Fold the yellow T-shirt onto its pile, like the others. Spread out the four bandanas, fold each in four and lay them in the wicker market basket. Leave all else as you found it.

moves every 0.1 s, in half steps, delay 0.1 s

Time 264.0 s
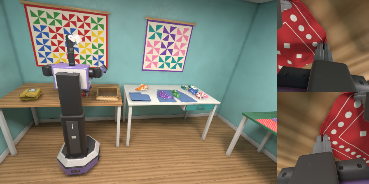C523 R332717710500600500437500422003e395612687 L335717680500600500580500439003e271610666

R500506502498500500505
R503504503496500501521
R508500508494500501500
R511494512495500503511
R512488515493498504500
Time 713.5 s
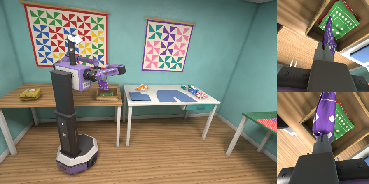C523 R401649677474595515532494595003e461586600 L374649695521595479579496561004e279586701

hold
hold
R502502501 L502502501
hold
hold
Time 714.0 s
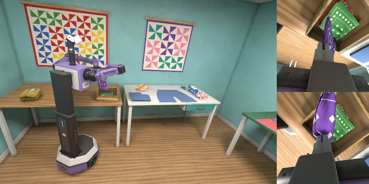C523 R400649677474595515532494595003e461586600 L374649695522595479579496561004e279586700

hold
hold
hold
hold
hold
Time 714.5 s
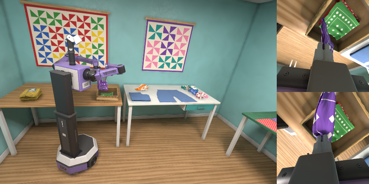C523 R400649677474596515532494595003e461586600 L374649695522595479579496561004e279586701

R502500508500498500500 L502500501500496500500
R507500519500494500500 L506500507500492500500
R513500534502490500500 L509500512502488500500
R520500545502486500500 L513500517502484500500
R525500558502480500500 L518500520504478499500
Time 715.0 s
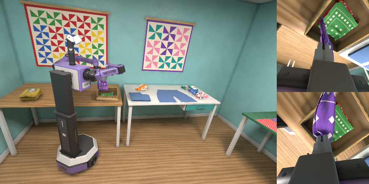C523 R401649681474595514528493596003e460586603 L375649696523595481576495565004e279586701

R527500567502476500500 L520500524504472499500
R529500575504472499500 L521500528504468499500
R530500577504472501500 L520500532504466499500
R530500577504470501500 L520500532504464499500
R528502578504468499500 L521500534504462499500
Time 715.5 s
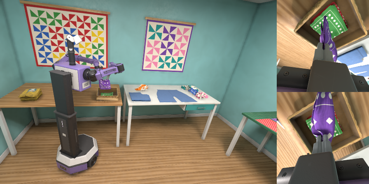C523 R408649696471595510508492599003e456586615 L379650702526596489559493580004e282586700

R525502576506466499500 L519500534504460499500
R525502576506464499500 L518502537505460497500
R523502573506462499500 L514502538505458497500
R517502568504462499500 L510502539506456499500
R509504562504462499500 L505502538506456499500
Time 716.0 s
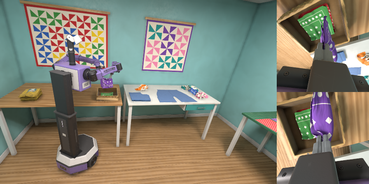C523 R413650711470595505484489598003e449587627 L383650709529596499535490593004e284586700

R504506557506464499500 L501504537506458499500
R499518552504470499500 L497514538504468499500
R494530549504476499500 L494528541502480500500
R492550543502484500500 L493550537
R495564536 L494566533
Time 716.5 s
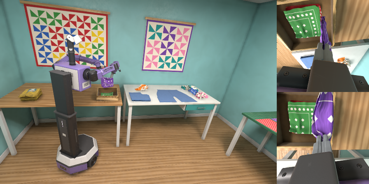C523 R414652724469595500460487591003e437591641 L383652718529595510508487599004e286586700

R496568526502496500500 L494568526502502500500
R496560517 L497560519
R497546511502498500500 L497544513
R500532506 L498532509500502500500
R499518502 L497518505
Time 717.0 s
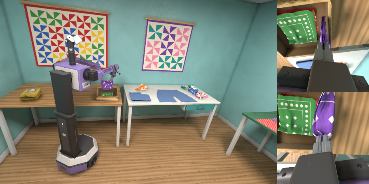C523 R413666730469595499456487589003e430600647 L382666723529595511508486599004e287593701

L499508502
R500502500
hold
hold
R500498500500498500500
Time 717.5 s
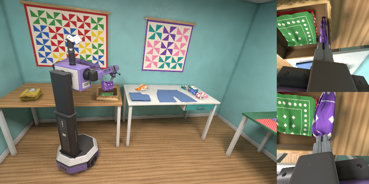C523 R413668730469595499456487589003e429602647 L382668724529595510509487599004e287594702

hold
hold
hold
hold
R500506500 L500506500
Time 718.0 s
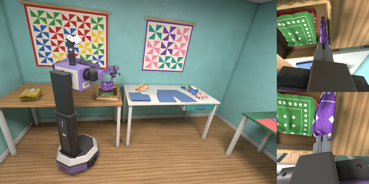C523 R413668730469595499455487588003e429602648 L382668724529595510509487599004e287594702

R500514500500498500500 L500514500
R498524500498496500500 L498526500498502500500
R500532498498494499500 L500532498498504500500
R500538492497492497500 L500538492498508500500
R502538483499488494500 L502538483499512502500
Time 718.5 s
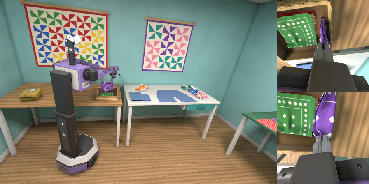C523 R413672730470595497453488588003e427605649 L382672724529595509510488599004e288597702

R507528469499488494500 L504530468497512505500
R509516454500488494500 L509518454498512507500
R513510445501488496500 L511510448500512506500
R510512444503486495500 L510510444500512506500
R509518446503486495500 L511516446500514506500
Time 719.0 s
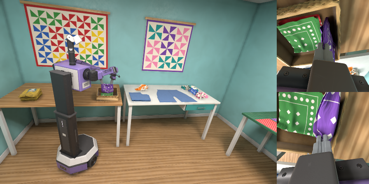C523 R414677723474596495446490584003e434603645 L383678717526596506519489598004e290598702

R508522450502486493500 L510524450500514506500
R509528452503486495500 L509530452500514506500
R509532454503486495500 L507532455500512506500
R509534454503486495500 L507534455501512506500
R509534454502486493500 L509534454501512506500
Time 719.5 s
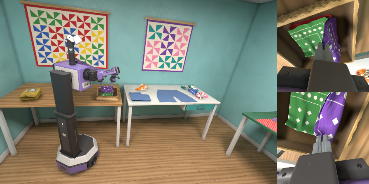C523 R416683712478598495437490577003e443601637 L385683706522598503529491595004e295599701

R510534456502488493500 L510536456501514506500
R508534457503488495500 L508536457501514506500
R508536457503488497500 L508536459501512506500
R508536457503488497500 L508536457503510505500
R508536459505488497500 L508536459503510505500
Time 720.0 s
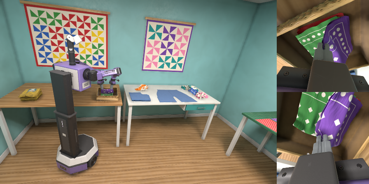C523 R418691701483598495429491570003e450602630 L387692696517598502539491592004e303603699

R506538459505490497500 L508536459503510505500
R508538459505490497500 L507538461503510505500
R507538461505490497500 L507538461503510505500
R509538461505488497500 L507538461505510505500
R507540463505490497500 L507538461505510505500
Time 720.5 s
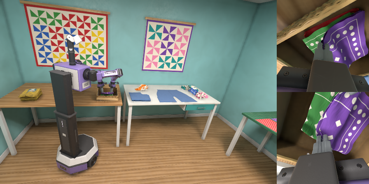C523 R420699693486599498424490564003e453604625 L389699688514599504546490588004e308605697

R506536466506490499500 L506536466505510505500
R505530472506492499500 L505530472505510503500
R505522478506492500500 L503524481504508501500
R502518485 L502516485
L500510492502502500500
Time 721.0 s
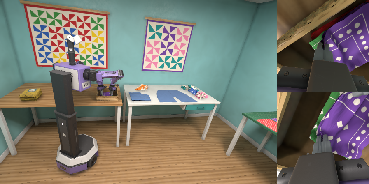C523 R421706686487599501420489559003e456606621 L390707681511599507553488584004e314609694

R499504496500498500500
hold
hold
hold
R500504494502498500500 L502502493500502502500
R501506489504498499500 L503506489501504504500
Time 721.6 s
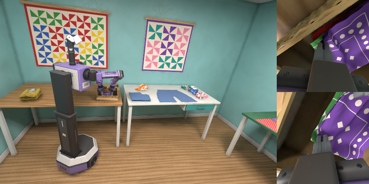C523 R421708685487599502419488557003e456607620 L390708680511599508553487584004e315609693

R502510485 L504508483
R504508484504498499500 L502508485500504502500
R501506489 L501504489
hold
R500500500 L500500498
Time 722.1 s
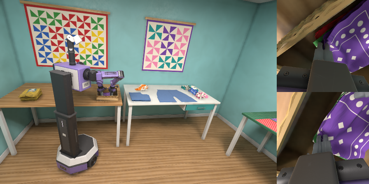C523 R422709683487599504418487556003e458607618 L391709677510599508556488582004e317610692

hold
hold
R500498500500500500520 L500498500500500502520
R500496500 L500496500
R500494500 L500494500
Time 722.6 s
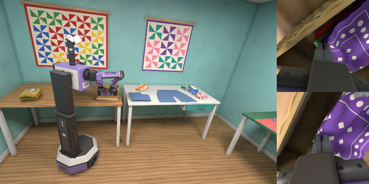C523 R422709683488599504418487556019e458607618 L391709677510599508556488582016e317610692

L500494500
R500496500
hold
hold
hold
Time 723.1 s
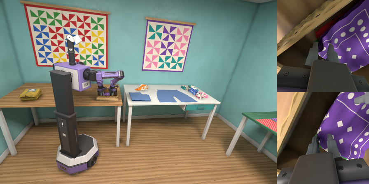C523 R422708683488599504418487556023e458607617 L391708677509599508556488582024e318610692

R507498494 L494498493
R514494488 L488494485501500498500
R524486481 L481486474
R528476479502500501500 L478476469503500497500
R526456481 L480456472
R518438483 L486436477
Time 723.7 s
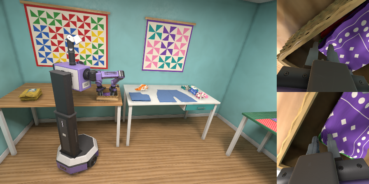C523 R425706680487599505418487556023e460605613 L388706673510599509556487582024e316607693

R512424489 L492422485
R506420492 L495420489
R504418493 L496420493
R505420495 L498422492500500500500
R505428495 L498428492
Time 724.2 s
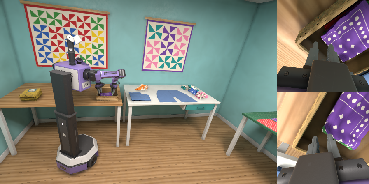C523 R428691677487599506418486556023e462598604 L386691669511599510555486582024e313596694

R503438497 L499438494
R501454498 L499452496
R500466498 L500466498
R500480500 L498482500
hold
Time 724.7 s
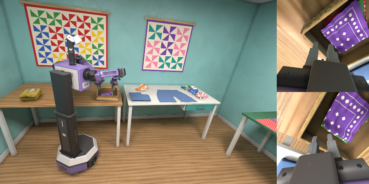C523 R429678676487599505418486556023e463594600 L386678668511599510555486582024e310589694

R500498500
hold
hold
B499500498
B498500492
B495500483
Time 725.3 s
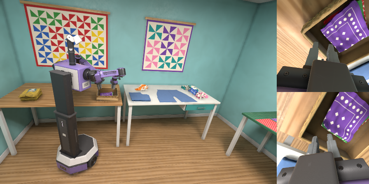C523 R429677676487599505418486556023e463594599 L386677668511599510556486582024e310588694

B492500473
L501498496 B489500464
R501498496 B487500457
L501498496 B484501449
R500500498 B482501441
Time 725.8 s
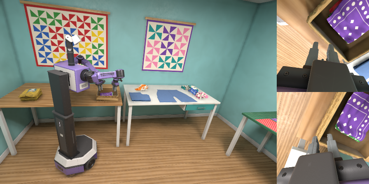C523 R437677659488599507426486565023e461594581 L393677656512599508565486575024e319588691

B480501435
R499500496500502500500 B479501430
B477502425
R500498498 B476502420
L500500498 B475502418
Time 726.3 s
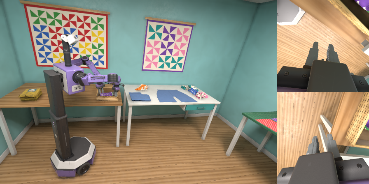C523 R445677620490599510445486583023e450594540 L402677628514599505582486556024e338588681

B475502416
B475502414
B475502415
B475502416
B476502418
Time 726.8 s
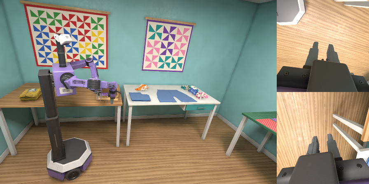C523 R440677567493599513476486596023e415594487 L403677589514599500596486526024e362589659

B477502421
B478502426
B479502431
B481502437
B484502445
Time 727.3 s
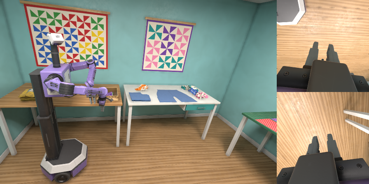C523 R426677532497599514499486599023e386594462 L395677562514599497599486502024e371589642

B486501452
L501500504 B488501460
R501500504 B491501468
R501500504 B494501477
B497501485
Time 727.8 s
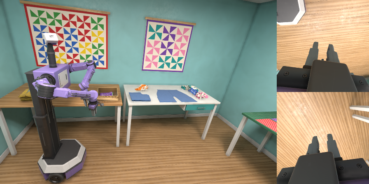C523 R413676512499599514514486598023e359594448 L386677547514599495598486487024e376588627

R503502503498498500500 L503500503
hold
hold
hold
hold
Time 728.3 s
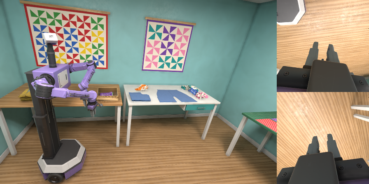C523 R413677511499599513515487598023e358593447 L387677546513599494598486486024e376588626

B500500500
B503500501
B510500501
B519500500
B528500497
